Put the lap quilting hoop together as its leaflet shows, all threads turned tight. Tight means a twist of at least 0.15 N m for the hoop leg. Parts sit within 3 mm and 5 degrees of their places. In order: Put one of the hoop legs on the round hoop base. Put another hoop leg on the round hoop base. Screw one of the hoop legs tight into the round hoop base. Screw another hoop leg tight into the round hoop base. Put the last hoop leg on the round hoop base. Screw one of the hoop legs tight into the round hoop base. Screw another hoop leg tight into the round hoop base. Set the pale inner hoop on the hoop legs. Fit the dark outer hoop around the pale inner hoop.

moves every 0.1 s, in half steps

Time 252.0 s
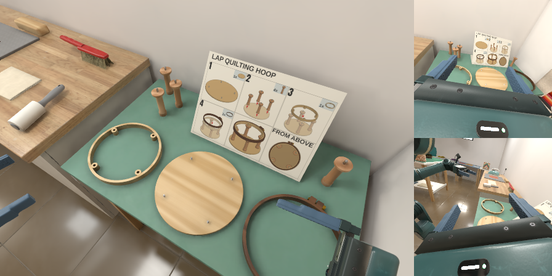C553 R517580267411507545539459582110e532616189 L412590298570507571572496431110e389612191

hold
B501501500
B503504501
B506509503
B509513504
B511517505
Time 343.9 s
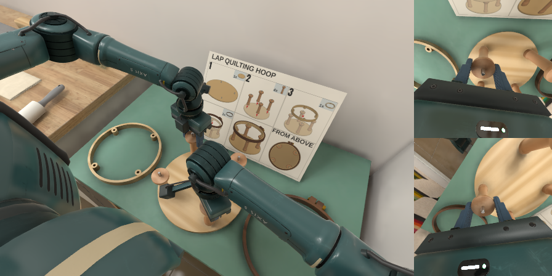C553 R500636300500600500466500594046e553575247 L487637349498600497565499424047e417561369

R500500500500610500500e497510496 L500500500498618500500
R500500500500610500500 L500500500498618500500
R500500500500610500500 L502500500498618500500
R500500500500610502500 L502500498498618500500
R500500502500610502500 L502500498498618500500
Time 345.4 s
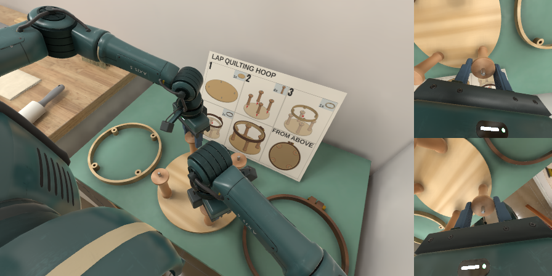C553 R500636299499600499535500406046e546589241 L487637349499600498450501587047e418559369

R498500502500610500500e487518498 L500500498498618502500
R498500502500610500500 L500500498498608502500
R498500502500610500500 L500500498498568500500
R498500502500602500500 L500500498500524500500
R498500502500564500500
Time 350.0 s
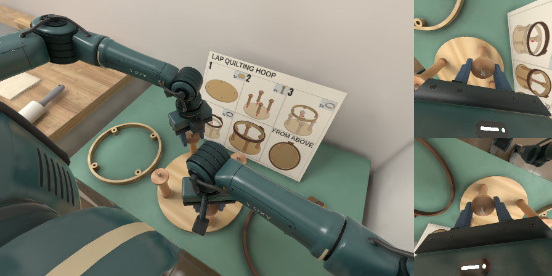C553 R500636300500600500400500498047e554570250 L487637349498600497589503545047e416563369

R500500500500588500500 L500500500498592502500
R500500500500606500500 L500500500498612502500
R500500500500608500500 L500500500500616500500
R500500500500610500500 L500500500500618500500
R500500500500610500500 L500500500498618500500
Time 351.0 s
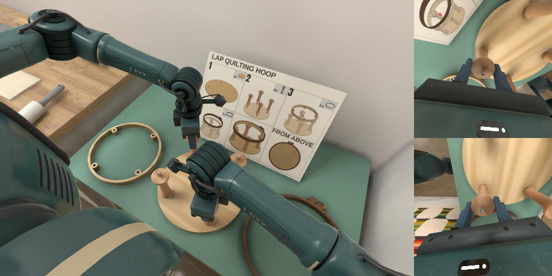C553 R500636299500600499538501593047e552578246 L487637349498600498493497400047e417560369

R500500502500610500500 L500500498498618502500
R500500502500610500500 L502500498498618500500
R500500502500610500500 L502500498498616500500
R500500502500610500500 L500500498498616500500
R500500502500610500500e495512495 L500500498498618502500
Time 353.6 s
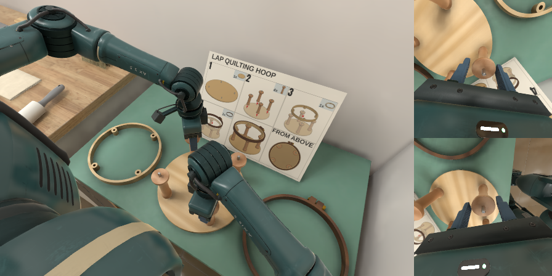C553 R500636300500600499468499405057e543594240 L487637349498600497480502598057e418558369

R498500500500394500500 L500502500500398500500
R500500500502384500500 L500500500502388500500
R502500500500384500500 L500498502502386498500
R500498500500382500500 L500500500502386498500e500498500
R500500500500382500500 L500500500500386500500
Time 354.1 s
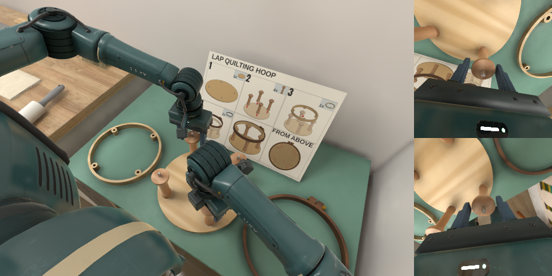C553 R500636300500600499570500428057e547587242 L487637349498600498405499531057e418559369

R500500500500384500500 L500500500500388500500
R500500500500384500500 L500500500502388498500
R500500500500382502500 L500500500502386498500
R500500500500382502500 L500500500500386500500e502500500
R500500500502382500500 L500500500500388500500
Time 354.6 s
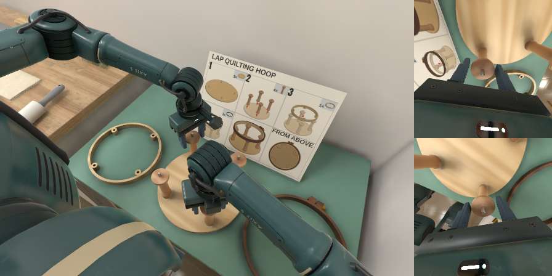C553 R500637300500600499595500530057e550582244 L487638349498600497427496431057e417560369

R500500500502382500500 L500500500502386498500
R500498500500384500500 L498500500502386498500
R500500500500384500500 L500500500502388500500
R500500500500382500500e510476510 L500500500500388500500
R500500500500382500500 L500500500500388500500e500500500
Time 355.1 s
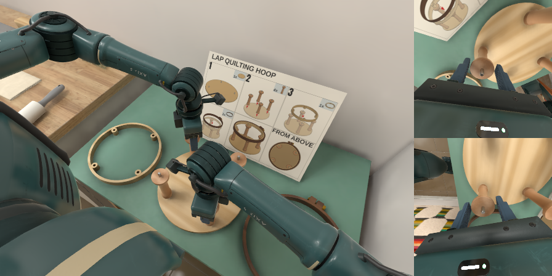C553 R500637300500600500515500599057e552577246 L487638349498600497526498403057e417561369

R500500500500382500500 L500500500502386500500
R500500500500384500500 L500500500502386498500
R500500500500382500500 L500500500502386498500
R500500500500382500500 L500500500502388500500
R500500500500384500500 L500500500500388500500
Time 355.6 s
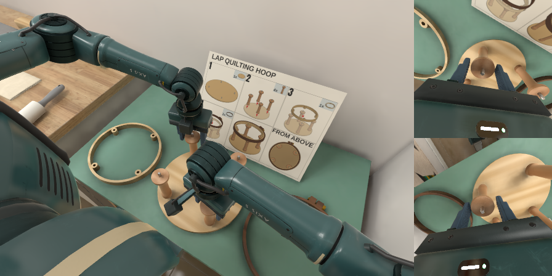C553 R500637300500600500418500557057e553573248 L487637349498600498597501476057e417562369

R500500500500384500500 L500500500500388500500e500500500
R500500500500382500500 L500502500502386500500
R500500500500382500500 L500500500502386500500
R500500500500384500500 L500500500500388498500
R500500500500390500500 L500500500500394498500
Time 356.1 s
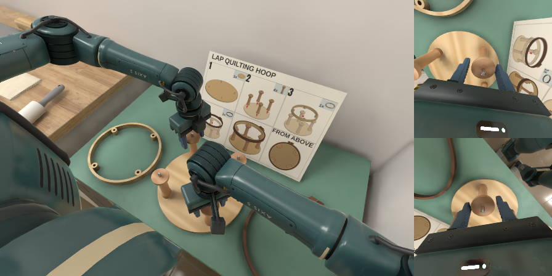C553 R500637300500600500412500453057e554569250 L487638349499600497568503573057e416563369

R500500500500432500500 L500500500500434500500
R500498500500476500500
hold
R500500500 L500500500500500500500
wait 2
R500500500500500500487 L500500500500500500487
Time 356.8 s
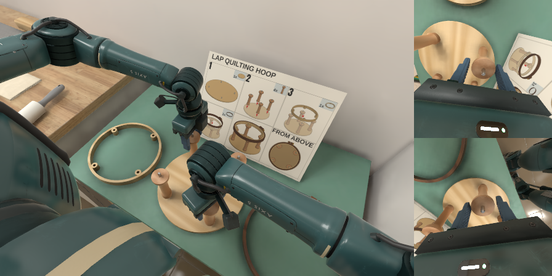C553 R500636300500600500423499436057e555568251 L487637349498600497552504585057e416564369

hold
hold
hold
R500500500500508500500 L500500500500508500500
R500500500500550500496e500500500 L498500500500548500496
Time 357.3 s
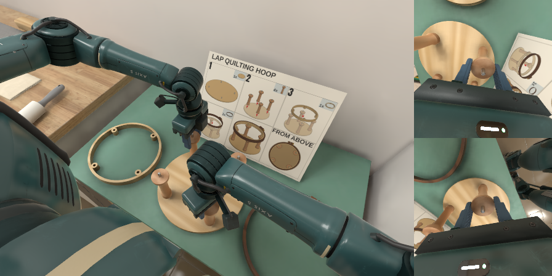C553 R500636300500600499422499437047e555568251 L487637349498600497554503584047e416564369

R500500500500594500500 L498500500500592500500
R500500500500612500500 L500500500500610502500
R500500500500614500500 L500500500500612502500
R500500500500616500500 L500500500498614500500
R500500500500618500500 L500500500498616502500
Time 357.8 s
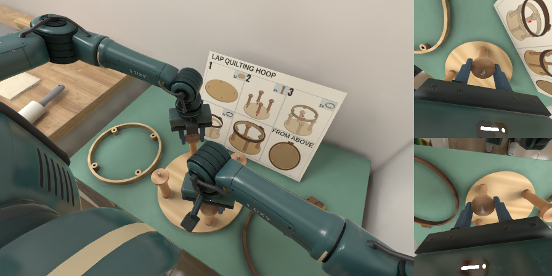C553 R500636300500600500405500532046e554571249 L487638349499600497600501502047e416563369

R498500500498616500500 L500500500500614502500
R500500500498616500500 L500500500500614502500
R500500502500618500500 L500500500498616502500
R500500502500616500500e495510497 L500500500498614502500
R500500502500616500500 L502500500500614500500
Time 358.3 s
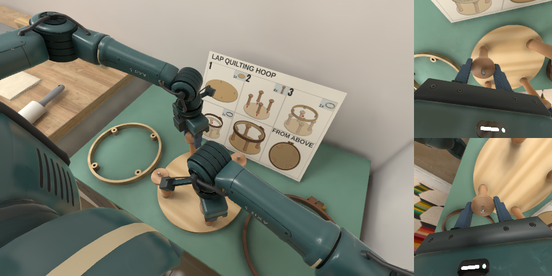C553 R500637300499600499486500599046e553575247 L487638349498600497549498413047e417561369

R500500502500616500500 L502500500500614500500
R500500502500618500500 L502500498498614500500
R500500502500618500500 L502500498498614502500
R500500502498616500500 L501500496498616500500
R498500502498616500500 L501500496498616500500
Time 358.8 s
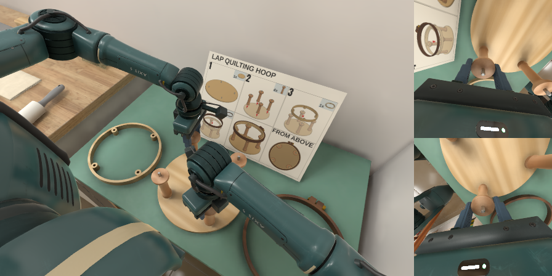C553 R500637299500600499582500558046e551580245 L487638349498600498446497416047e417560369

R498500502500618500500 L501500496498616500500
R502500502500610500505 L499500496498614502500
R502500500500568500500 L499500496498614502500
R502500500500528498500 L497500496499608504500
Re503494504 L498500498498568502500
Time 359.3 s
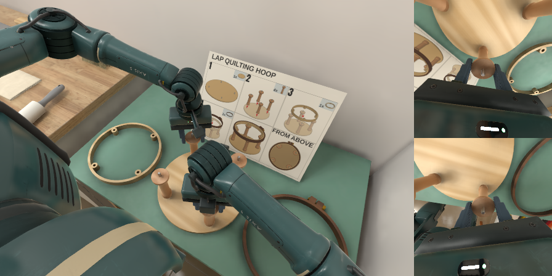C553 R500636300500600499599500487046e549584244 L487638349499600498400499505047e417559369

L498500498498526502504
hold
L498500498500502500506
hold
hold
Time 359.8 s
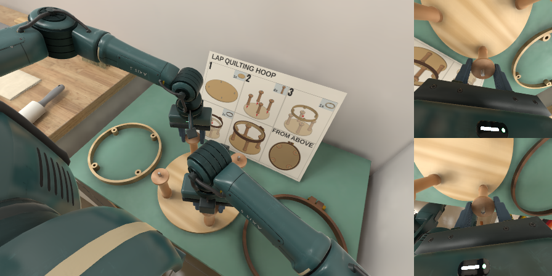C553 R500636300500600499599500487046e549583244 L487638349499600497401499516046e418559369

R500500500500500500511 L498500500500502500510
hold
L500500500500500500500
L500500500
R500500500500480500500 L500500500500490500500
